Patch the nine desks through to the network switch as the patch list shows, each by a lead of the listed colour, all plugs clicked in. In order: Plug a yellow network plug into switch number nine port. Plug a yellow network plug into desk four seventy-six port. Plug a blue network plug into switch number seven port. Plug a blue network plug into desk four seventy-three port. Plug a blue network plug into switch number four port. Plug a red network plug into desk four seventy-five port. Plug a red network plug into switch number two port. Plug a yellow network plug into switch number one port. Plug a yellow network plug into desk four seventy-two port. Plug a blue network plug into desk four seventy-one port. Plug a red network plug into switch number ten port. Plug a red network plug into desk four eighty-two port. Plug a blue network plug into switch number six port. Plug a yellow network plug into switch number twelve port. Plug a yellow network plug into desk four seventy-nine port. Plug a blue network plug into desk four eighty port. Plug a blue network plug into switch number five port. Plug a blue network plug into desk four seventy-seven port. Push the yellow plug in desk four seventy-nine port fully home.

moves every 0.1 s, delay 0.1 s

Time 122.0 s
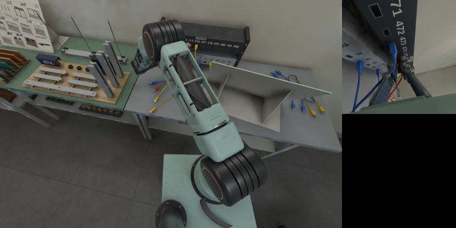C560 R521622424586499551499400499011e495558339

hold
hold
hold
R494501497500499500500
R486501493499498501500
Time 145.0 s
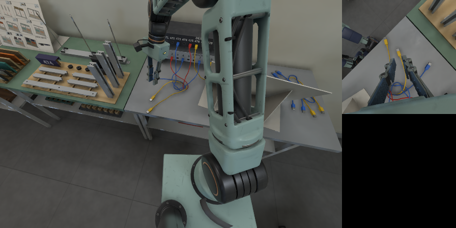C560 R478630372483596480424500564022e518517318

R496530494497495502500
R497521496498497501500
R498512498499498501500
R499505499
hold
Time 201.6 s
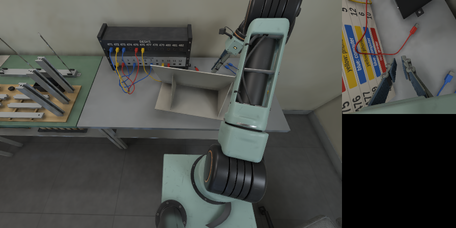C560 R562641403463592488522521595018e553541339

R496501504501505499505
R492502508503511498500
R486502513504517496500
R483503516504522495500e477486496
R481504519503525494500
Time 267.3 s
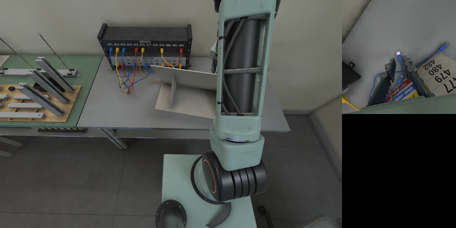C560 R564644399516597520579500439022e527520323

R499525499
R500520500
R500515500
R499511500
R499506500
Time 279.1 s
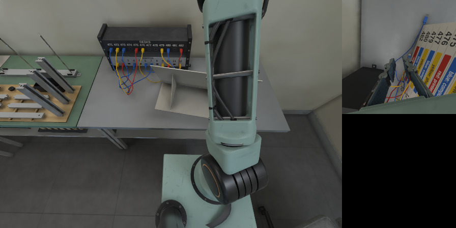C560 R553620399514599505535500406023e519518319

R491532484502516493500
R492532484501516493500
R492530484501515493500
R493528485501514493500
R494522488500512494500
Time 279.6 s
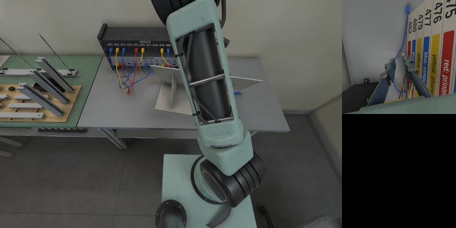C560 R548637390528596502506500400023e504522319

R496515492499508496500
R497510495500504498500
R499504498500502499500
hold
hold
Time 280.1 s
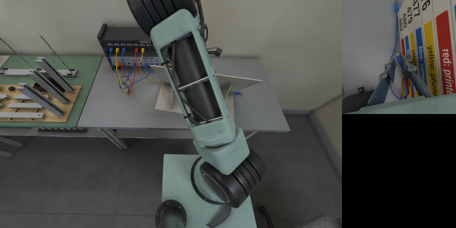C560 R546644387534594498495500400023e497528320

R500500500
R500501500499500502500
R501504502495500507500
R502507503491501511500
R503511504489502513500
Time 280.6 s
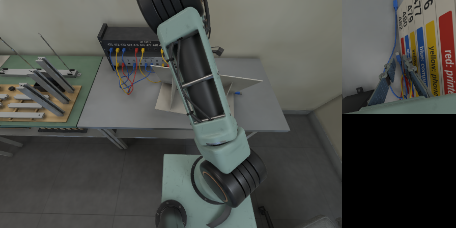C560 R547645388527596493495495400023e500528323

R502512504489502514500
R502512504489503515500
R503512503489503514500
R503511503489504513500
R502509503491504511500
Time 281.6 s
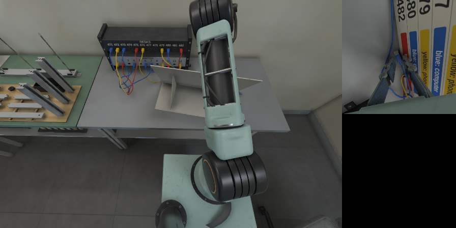C560 R548654390493594466494466406023e524546343

hold
R500502501
R501503502
R501504503501500499500
R500503503502500499500
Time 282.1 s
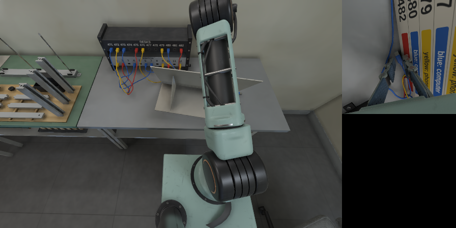C560 R548655390493594466494466406023e524546343

R500502501502500500500
hold
R500500500
hold
R500500500502500499500
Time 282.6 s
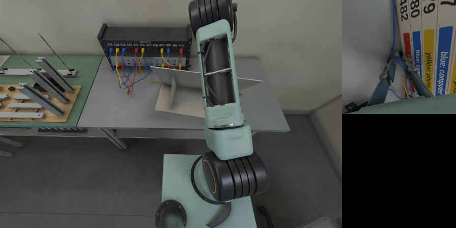C560 R548656391493595468494468405023e523545343

R500500501509497497500
R499500502514495495500
R499499501516495491500
R499499501515496488500
R498499501512497486500
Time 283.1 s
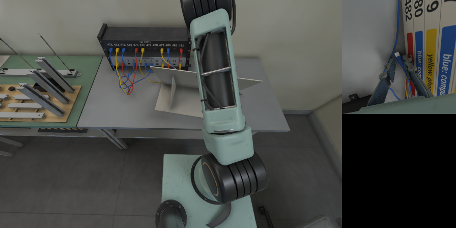C560 R548656391504599488498489401023e517536336

R498500502510497484500
R497501502507497484500
R497501501504498484500
R498501501502498486500
R498500501501498489500
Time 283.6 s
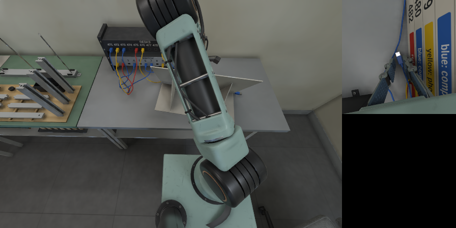C560 R547656392532595503502503400023e499534327

R500500501501499494500
hold
hold
R500500499500500500477
hold
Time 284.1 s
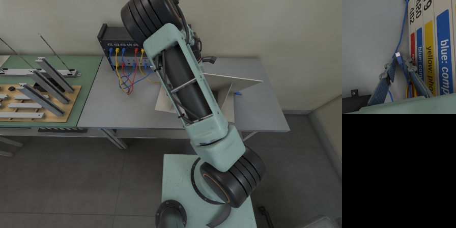C560 R547656392539592505504504400023e491537325

R500500500
hold
hold
hold
hold
R500489501
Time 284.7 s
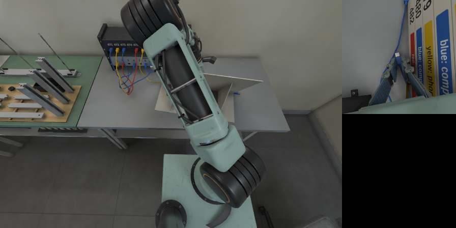C560 R547656392539592505504504400013e491537325

R500478503499499500500
R499469504499495503500
R497465505498492505500
R496463505498489507500
R494464505497486508500
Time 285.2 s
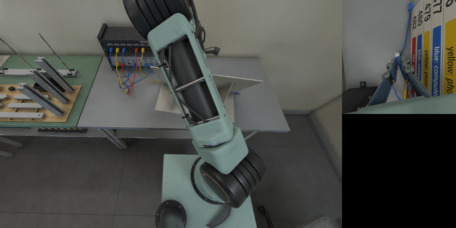C560 R546644394535593506511503401013e496529321

R488466504496483508500
R482469503497482506500
R477473502498481503500
R473476501499480501500
R470479500499480499500e498489482
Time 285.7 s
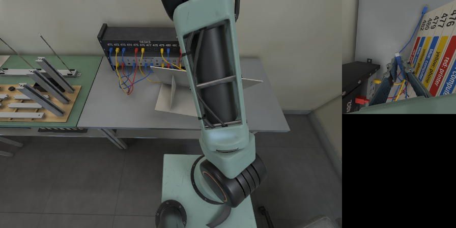C560 R538626396521597510541501409013e507516312

R468481499500480499500e496490482
R468483500501480499500e499490482
R468483500502480499500
R467484499502480498500
R467484499501481498500
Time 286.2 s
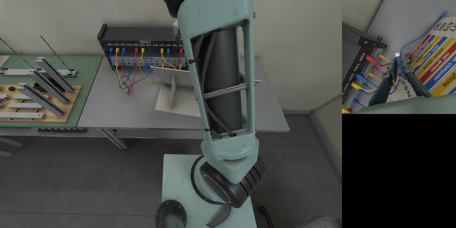C560 R521615396518596519573500432013e507510302

R465485499501482499500
R464487499502483500500
R462489499502484500500
R460491500503485499500
R457494500503487499500
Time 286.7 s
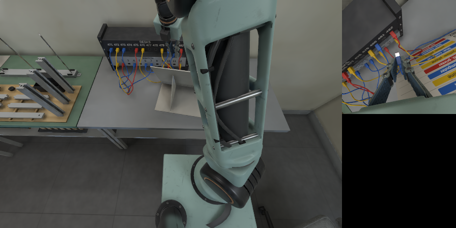C560 R502608395512595528592500460013e507507296

R456496499503489500500
R454499500503490500500
R456501500503491499500
R455502500503491500500
R455502500503492500500
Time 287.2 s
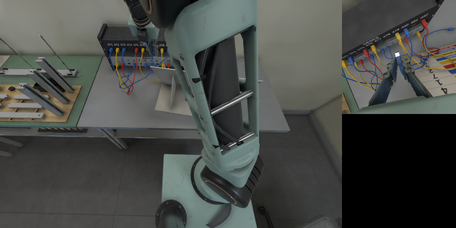C560 R478606395507593535598500480013e501509294

R457501500503493500500
R461502499502493500500
R473501500502495501500
R484501500501497501500
R492500500
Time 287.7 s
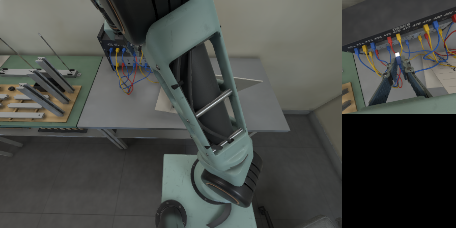C560 R457607395503592540600500493013e494513294

hold
hold
hold
hold
R492506501502499500500
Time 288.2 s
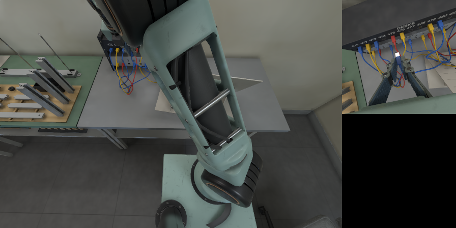C560 R455607395502592540600500494013e493513295

R483513502503498499500
R480524506504498499500
R483533509505498500500
R492538512505498501500
R500539512504499501500
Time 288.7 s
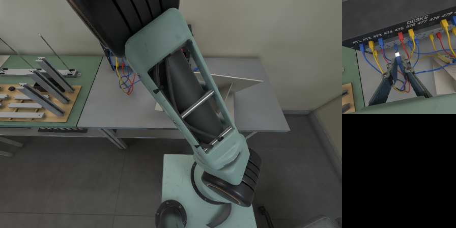C560 R447617398502589545600499497013e486518296

R504540513503500500500
R505537513503500500500
R507530512
R509522511
R509516511501500500500
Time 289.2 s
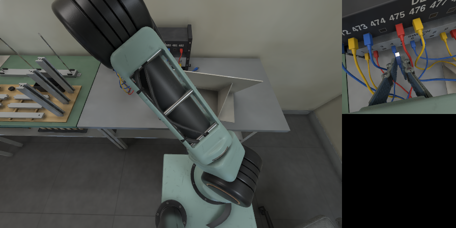C560 R449637405502587550600499498013e479528303

R510514511
R510510509
R509508508
R505504505
hold
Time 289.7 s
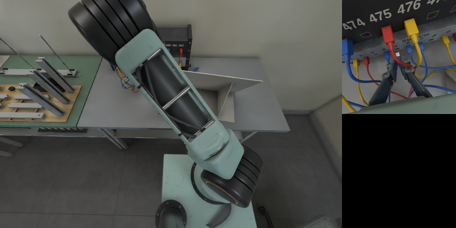C560 R454644410502586551600499498013e479532308

hold
hold
R501499502
R501497503499500501500
R500498505
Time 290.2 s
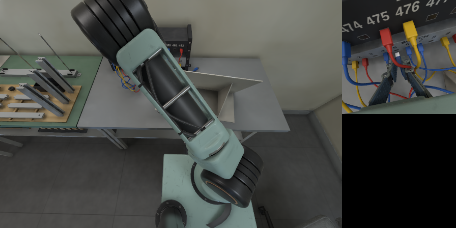C560 R455644411502586551600499498013e479532309

R500499506
R500500505
R501500505
R500500506
R500500508501500500500
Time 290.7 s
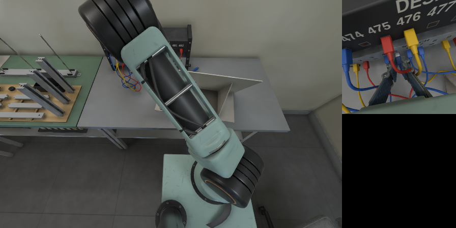C560 R455643413501587550600500497013e481532311

R500500510
R500500512503499500500
R500500510
R500499513503500501500
R500499515503500501500
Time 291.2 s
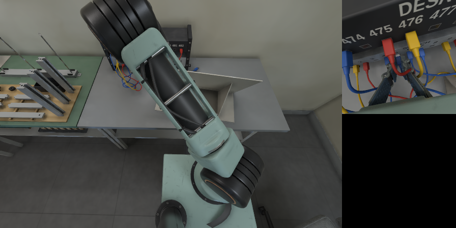C560 R454643415502587550600499498013e480533313

R501499517504500500500
R500502501500500500500
hold
R500502501
hold
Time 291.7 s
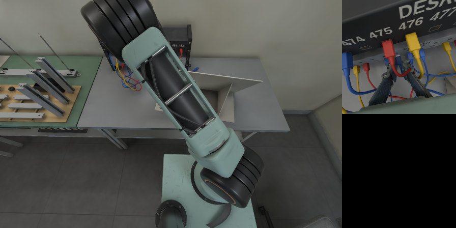C560 R454643414502587550600500498013e481533312

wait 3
R500502501
R500503500499500500500
R500503502
R500503504500500500500
R500503506
R500502508501500500500
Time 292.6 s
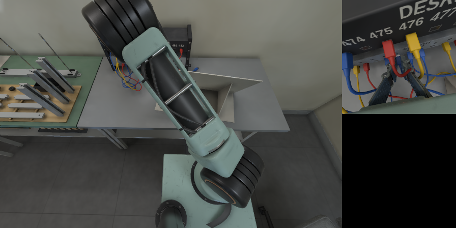C560 R454643415502587549600499497013e481534313

R500502510502500500500
R500502513
R500502515503499500500
R500502517
R500502502499500500500
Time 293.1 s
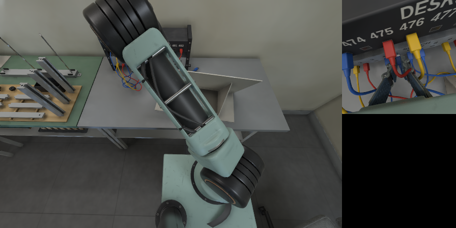C560 R454643415502587549600499497013e480534314

hold
hold
hold
hold
hold
R500503502
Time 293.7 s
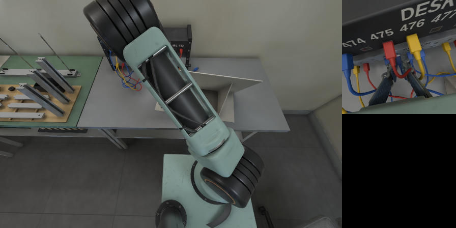C560 R454643415502587548600499497013e481534313

R500503502498500500500
R500502502496500501500
R500503503498500501500
R500503504501500500500
R500503507502500500500
R500503509502500500500
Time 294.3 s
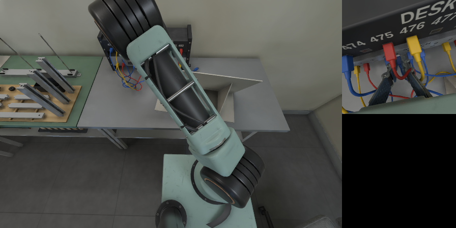C560 R454643415502588547600499497013e482534315

R500502511
R500502514
R501502516503500501500
R500502516504500501500
R500502501499500500500
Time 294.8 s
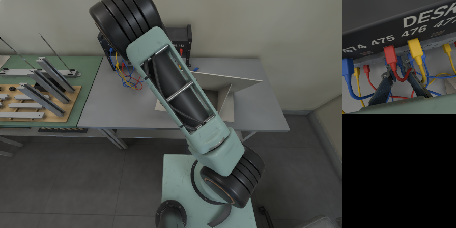C560 R454643416502588547600499497013e482535316

hold
hold
R500502501
hold
hold
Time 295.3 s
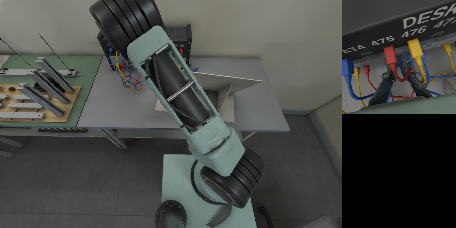C560 R454643416502589546600499497013e482534315

R500500500
hold
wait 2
R500500500500500500510
R500500500500500500506
hold
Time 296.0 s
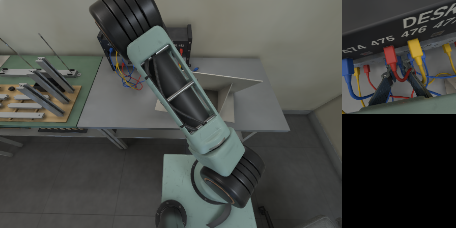C560 R454643416502589546600499497017e482534315

hold
R500498499
R499491493
R498482487499499500500
R496473482
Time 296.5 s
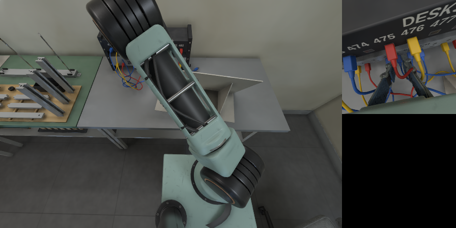C560 R454641413502589546600499497019e482533313

R494467479498500500500
R492463478496500500500
R492459479494500500504
R498457480493501500500
R508459484493503500500
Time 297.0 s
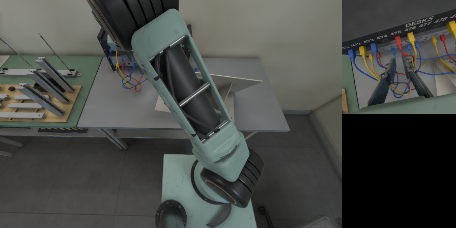C560 R451621402501591540600500498023e488522305

R526465490493505500500
R540470495493506501500
R549478499493507501500
R552486500494508502500
R553493501496508502500
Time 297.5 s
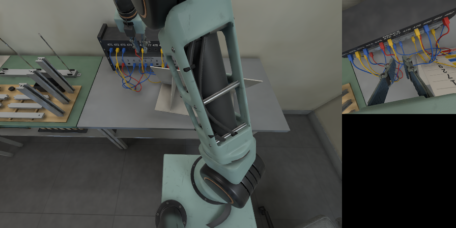C560 R469604398503596529599501488023e500513301

R554497503497508503500
R555501504497509503500
R554504504498509504500
R554504504499509504500
R554504504499509504500
